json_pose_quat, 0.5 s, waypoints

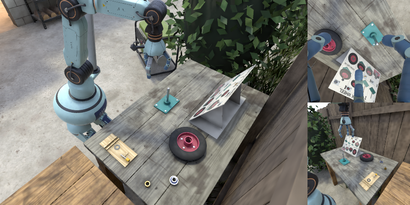R 407 8 1225, 0 1 -100, 6 100 1, 96, tips 0 -61 146, 46 27 147, -46 27 147. Base. Camera 626 -674 1769, -20 64 -74, 95 32 2
{"arm": {"position": [0.407, 0.008, 1.225], "rotation": [0.000, 0.030, 1.000, 0.004], "gripper": 0.096, "thumb": [0.000, -0.061, 0.146], "index": [0.046, 0.027, 0.147], "middle": [-0.046, 0.027, 0.147]}, "base": [0.000, 0.000, 0.000]}

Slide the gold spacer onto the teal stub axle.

{"arm": {"position": [0.436, -0.109, 1.175], "rotation": [0.003, 0.055, 0.999, -0.003], "gripper": 0.060, "thumb": [0.000, -0.043, 0.147], "index": [0.030, 0.017, 0.147], "middle": [-0.030, 0.017, 0.147]}}
